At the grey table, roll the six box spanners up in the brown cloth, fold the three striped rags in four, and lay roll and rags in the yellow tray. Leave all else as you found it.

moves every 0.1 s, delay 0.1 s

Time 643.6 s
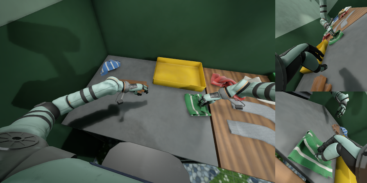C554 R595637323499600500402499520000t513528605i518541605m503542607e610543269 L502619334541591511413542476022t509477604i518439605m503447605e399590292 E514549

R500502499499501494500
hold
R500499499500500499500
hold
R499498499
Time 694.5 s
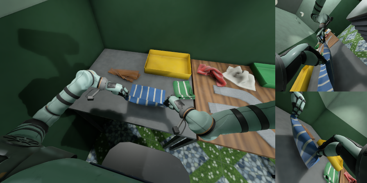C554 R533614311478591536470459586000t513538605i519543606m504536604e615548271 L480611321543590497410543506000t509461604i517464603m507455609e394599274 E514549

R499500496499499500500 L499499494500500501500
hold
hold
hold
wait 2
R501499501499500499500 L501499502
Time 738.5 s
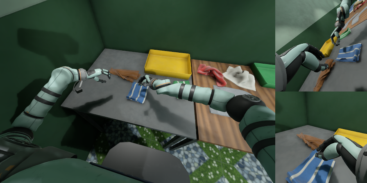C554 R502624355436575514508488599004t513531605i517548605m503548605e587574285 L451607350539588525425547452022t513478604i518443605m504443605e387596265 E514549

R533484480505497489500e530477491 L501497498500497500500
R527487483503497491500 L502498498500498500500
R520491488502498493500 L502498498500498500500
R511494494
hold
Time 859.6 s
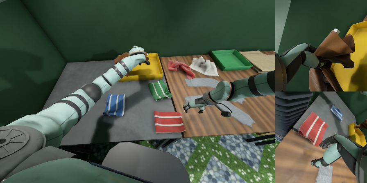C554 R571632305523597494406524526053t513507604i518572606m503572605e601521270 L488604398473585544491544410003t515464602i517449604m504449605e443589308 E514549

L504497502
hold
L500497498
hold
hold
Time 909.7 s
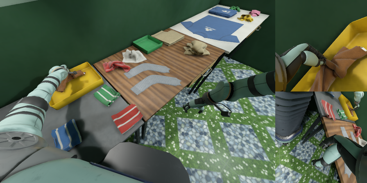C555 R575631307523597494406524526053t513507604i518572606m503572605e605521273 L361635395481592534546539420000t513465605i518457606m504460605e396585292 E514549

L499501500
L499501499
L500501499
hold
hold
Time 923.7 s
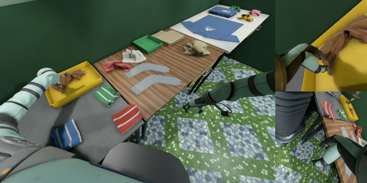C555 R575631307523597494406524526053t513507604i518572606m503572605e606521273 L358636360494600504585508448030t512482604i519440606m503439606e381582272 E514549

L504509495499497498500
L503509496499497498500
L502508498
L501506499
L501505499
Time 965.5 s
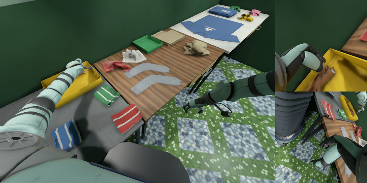C555 R575631307523597494406524526053t513507604i518572606m503572605e605521272 L390628403481590540538544419000t521460570i514457606m505463567e400589293 E514549

L500500500500501500500t498502498
L499504501500502500500t499501499i500502499m500500497
L499508501500503500500t499501499
L499512502500504500500
L498514503500505500500
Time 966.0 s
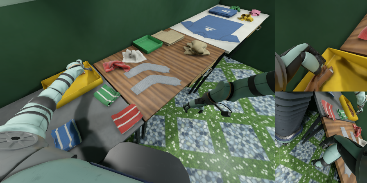C555 R575631307523597494406524526053t513507604i518572606m503572605e605521272 L389632404483590540534544417000t518463568i515461604m505463562e402588294 E514549

L499513503500504499500i500499500
L499511501500502500500i500499500
L499509500500501500500i500499500
L500507500i500499500
L500507499i500499500
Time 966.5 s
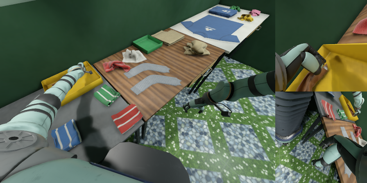C555 R575631307523597494406524526053t513507604i518572606m503572605e605521272 L388639406485590541531544416000t518463568i515462604m505463562e405588297 E514549

L500507499
L500507499i500499500
L499505498
L498501497
L498498496i500499500
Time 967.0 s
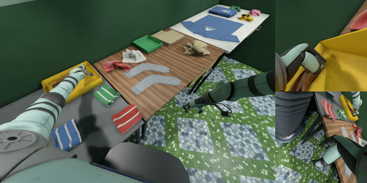C555 R575631307523597494406524526053t513507604i518572606m503572605e605521272 L388644406485590541531544416000t518463568i515463604m505463562e409589299 E514549

L497497496
L497497496
L497498496
L497498496
L498497496
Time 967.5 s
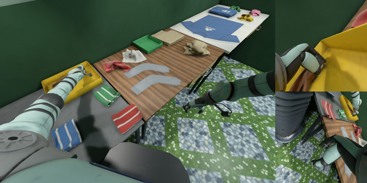C555 R575631307523597494406524526053t513507604i518572606m503572605e605521272 L386643405485590541531544416000t518463568i515463603m505463562e407589298 E514549

L498497496
L497497496
L497497496i499498501
L497497496
L497497496i499496501
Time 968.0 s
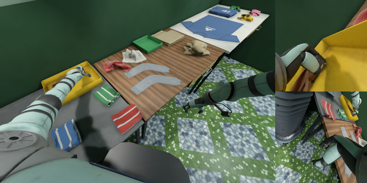C555 R575631307523597494406524526053t513507604i518572606m503572605e605521272 L384643404485590541531544416000t518463568i515462604m505463562e405589296 E514549

L497498496i499496501
L498498497i499496501
L499497497i499495501
L499497497i499496501
Li499496501
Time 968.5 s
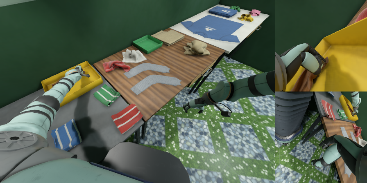C555 R575631307523597494406524526053t513507604i518572606m503572605e605521272 L383643402485590541531544416000t518463568i515460604m505463562e404589295 E514549

hold
Li499496501
Li499496501
L501498499
L502498499i499496501
L503497500
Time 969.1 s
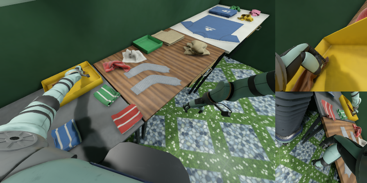C555 R575631307523597494406524526053t513507604i518572606m503572605e605521272 L383643403485590541531544416000t518463567i514460605m505463562e404589295 E514549

L504496501i499497501
L505495501i499500500
L505494501i500501500
L504491501
L504487500
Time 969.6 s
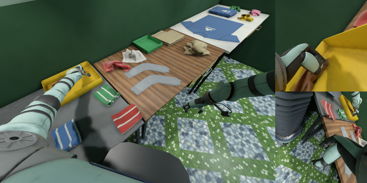C555 R575631307523597494406524526053t513507604i518572606m503572605e605521272 L385642404485590541531544416000t518463567i514459605m505463562e404589296 E514549

L504484498501501501500
L503482497
L502481496500500500500
L502481497
L503482497e492491499
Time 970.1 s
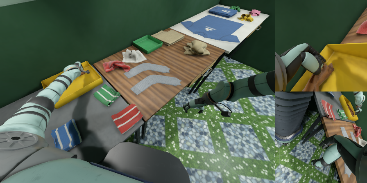C555 R575631307523597494406524526053t513507604i518572606m503572605e605521272 L386633403485590541531544416000t518463567i514459605m505463562e400588293 E514549

L503483498e493492499
L502486498
L501490498
L501493498
hold
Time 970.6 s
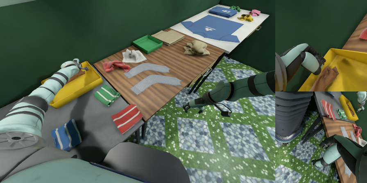C555 R575631307523597494406524526053t513507604i518572606m503572605e605521272 L387627403485590541531544416000t518463567i514459605m505463562e396585292 E514549

hold
L503495495499502500500
L506492491498505500500
L509487484497508499500
L513483478496511499500
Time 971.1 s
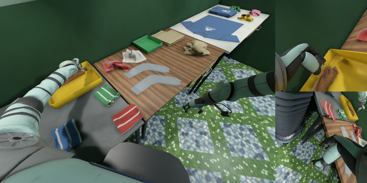C555 R575631307523597494406524526053t513507604i518572606m503572605e605521272 L389625400487591540526542413000t518463567i514459605m505463562e393583290 E514549

L517481474495513499500
L519480472494515499500
L520483470494516499500
L521487469494515499500
L523493467494515499500
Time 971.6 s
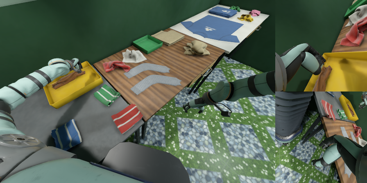C555 R575631307523597494406524526053t513507604i518572606m503572605e606521273 L400616384498595532500532405000t518463567i514459605m505463562e378567278 E514549

L524499466494515500500
L524502466494515501500
L525504466494514501500
L526505465495514501500
L526505465495515501500
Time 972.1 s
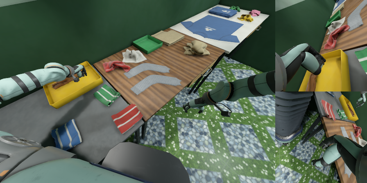C555 R575631307523597494406524526053t513507604i518572606m503572605e606521273 L412618367503597523476523406000t518463567i514459605m505463562e374557273 E514549

L526505466495515502500
L526505465495514502500
L526505465494514501500
L525505466494514501500
L523505468495513501500
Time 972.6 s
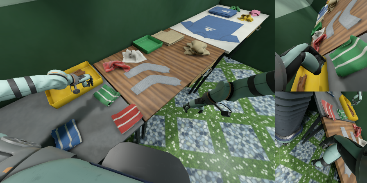C555 R575631307523597494406524526053t513507604i518572606m503572605e605521273 L427622347505599511449512415000t518463567i514459605m505463562e372548271 E514549

L521504472496512501500
L516502479497509501500
L510501486498505500500
L505500493
L502499497499501500500
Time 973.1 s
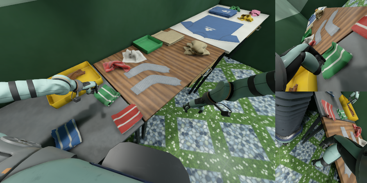C555 R575631307523597494406524526053t513507604i518572606m503572605e605521273 L434624337505600506438508422000t518463567i514459605m505463562e372546271 E514549

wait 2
L500498499
hold
Lt500500502i500498501m500500501
Lt499502515i499486503m500499509
Lt497516532i500471503m499489528
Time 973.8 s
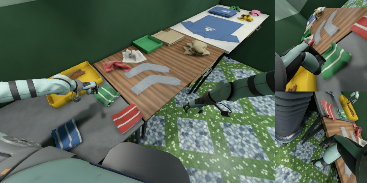C555 R575631307523597494406524526053t513507604i518572606m503572605e605521273 L434624337505600505437507423000t518463568i514459605m505463562e372546271 E514549

Lt496536534i501462501m498464540
Lt496544521i503465497m499452532
Lt498534506i504478497m500457515
Lt500517499i503486497m500481502
Lm500491500
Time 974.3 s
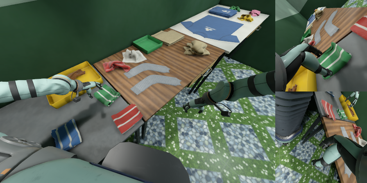C555 R575631307523597494406524526053t513507604i518572606m503572605e605521273 L434624337505600505437507423077t513506604i517417606m504416606e372546271 E514549

Lt500503499
Lm500496500
hold
Lt500492501i500504500m500503499
L501499499t500486501i500509500m500509499
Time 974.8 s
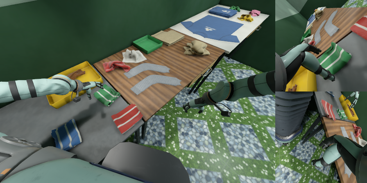C555 R575631307523597494406524526053t513507604i518572606m503572605e605521273 L434624337505600505437507423081t513510603i518413605m503410606e372546271 E514549

L501500499t500484501i500511500m500511500
L500502499t500487500m500512500
L499503499t500489500i500508499m500512500
L500504500i500510500m500512500
L500504500t500492500i500504500m500501500
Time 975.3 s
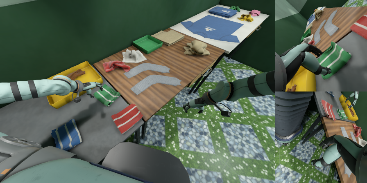C555 R575631307523597494406524526053t513507604i518572606m503572605e605521273 L434626337505600505437507423050t513490604i518428605m503427605e372548271 E514549

L500504499t499500500m500501500
L500505499500499500500t499500500i500503500m500504500
L500505500t500490498i500509499m500506499
L500504500t500501500i500501500m500501500
L500504499t500502500i500501500m500501500
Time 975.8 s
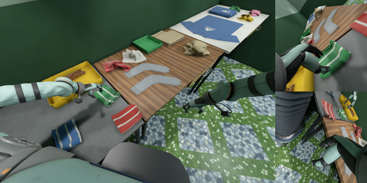C555 R575631307523597494406524526053t513507604i518572606m503572605e605521273 L434629338505600505438507422039t512485604i518434605m503433605e372551271 E514549

L500504499i500498501
L500504500
L500504500
L500504500
L500504499
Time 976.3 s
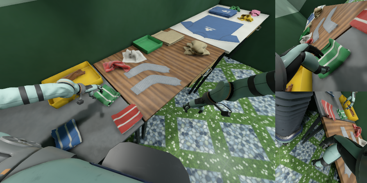C555 R575631307523597494406524526053t513507604i518572606m503572605e605521273 L433632338505600505438507422040t512487604i518434606m503434605e372554272 E514549

L500504499500499501500
L500504500
L500504500
L500504500
L500504499
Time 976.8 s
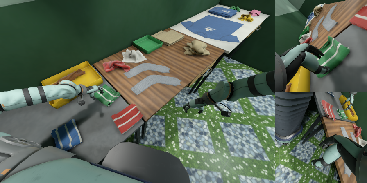C555 R575631307523597494406524526053t513507604i518572606m503572605e605521273 L433636339504600505438506422040t512487604i518434606m503434605e373558272 E514549

L500503499
L500502499
hold
L500499499
hold
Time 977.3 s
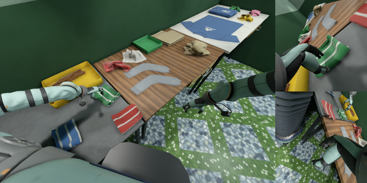C555 R575631307523597494406524526053t513507604i518572606m503572605e605521273 L433638339504600505438506422040t512487604i518434606m503434605e373560272 E514549

hold
L500499499
L500501499501500499500
L500503499502500498500
L500505498503500498500
L501507498503500498500
L501508498503500498500
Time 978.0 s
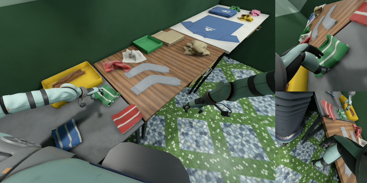C555 R575631307523597494406524526053t513507604i518572606m503572605e605521273 L433640339506600508438510422040t512487604i518434606m503434605e373562270 E514549

L500507498503500498500
L499506499503500498500
L500505499
L501503499
L501502499
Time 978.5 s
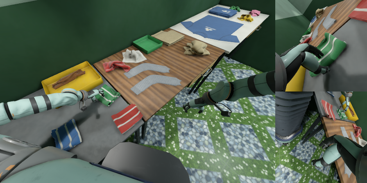C555 R575631307523597494406524526053t513507604i518572606m503572605e605521273 L433645339510599512439515422040t512487604i518434606m503434605e373567268 E514549

L501502499
L501502498
L500503498
L500503499
hold
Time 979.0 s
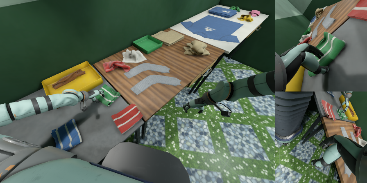C555 R575631307523597494406524526053t513507604i518572606m503572605e605521273 L433646339509599512439515422039t512486604i518434606m503434605e373568268 E514549

Lt502501501
hold
hold
L501503500t501496500i500506499m500505500
hold
L501504501t501495500i500506500m500505500
